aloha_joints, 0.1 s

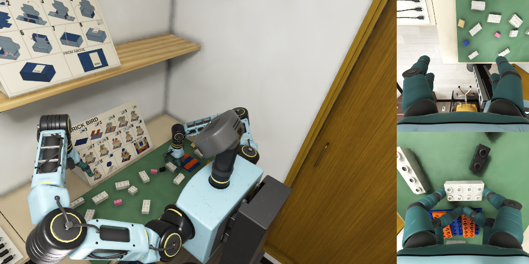R joints 98 60 -117 108 -92 70 -129, 448 -269 29, 0 0 -100, 100 -5 0, 57, tips 19 -34 130, 19 39 131, -19 6 124, -19 -5 125. L joints 149 53 -127 97 123 -100 125, 435 290 342, 0 0 -100, 0 -100 0, 112, tips 19 66 131, 19 -66 131, -19 -66 131, -19 66 131. Torso joints 658. Base. Camera -182 543 1027, 43 -68 -59, -78 -61 14
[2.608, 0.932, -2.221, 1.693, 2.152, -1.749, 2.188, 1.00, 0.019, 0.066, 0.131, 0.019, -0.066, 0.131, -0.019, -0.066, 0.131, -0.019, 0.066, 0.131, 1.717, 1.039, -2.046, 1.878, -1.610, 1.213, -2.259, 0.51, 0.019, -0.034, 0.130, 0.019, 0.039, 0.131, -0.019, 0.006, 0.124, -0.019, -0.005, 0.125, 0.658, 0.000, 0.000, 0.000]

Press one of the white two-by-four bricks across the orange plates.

[2.609, 0.932, -2.221, 1.693, 2.152, -1.749, 2.189, 1.00, 0.019, 0.066, 0.131, 0.019, -0.066, 0.131, -0.019, -0.066, 0.131, -0.019, 0.066, 0.131, 1.737, 1.049, -2.036, 1.890, -1.597, 1.238, -2.262, 0.37, 0.019, -0.003, 0.121, 0.019, -0.008, 0.114, -0.019, -0.006, 0.117, -0.019, 0.008, 0.118, 0.658, 0.000, 0.000, 0.000]
